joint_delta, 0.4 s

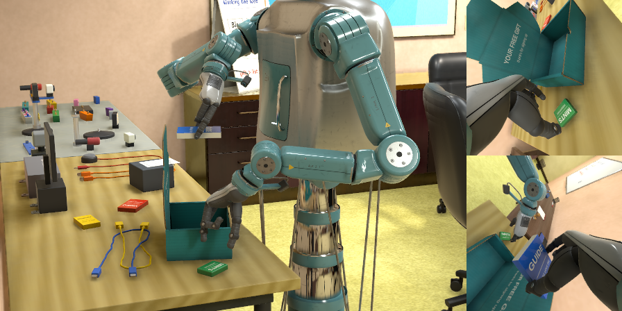R joints 67 7 -77 123 33 -89 19, 352 88 1077, 40 -11 -91, 27 96 0, 47, tips 15 4 125, 16 88 126, 6 45 63. L joints -13 31 -6 120 38 -57 -44, 359 252 856, 25 18 -95, -57 82 0, 41, tips 15 -9 125, 16 -85 126, 6 -44 74. Torso joints 396. Base. Camera 802 1771 1416, -30 -93 -23, -95 31 -2

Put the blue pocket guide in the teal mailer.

R411555410459381622491485t499513500i501487500m500500500 L498480489484485513488501t500500500i500500500m500500500 B500500500
